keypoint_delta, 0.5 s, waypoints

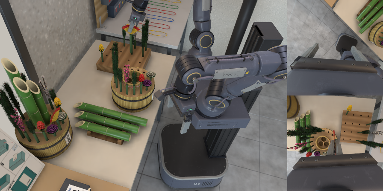R -45 743 1132, -31 95 4, 13 0 99, 4. L 141 709 541, -3 100 -1, -31 0 95, 110. Base. Camera 1142, 2 74 67, 100 -3 0

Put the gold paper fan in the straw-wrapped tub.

R553470421531500450494500449 L500500500 B500500500
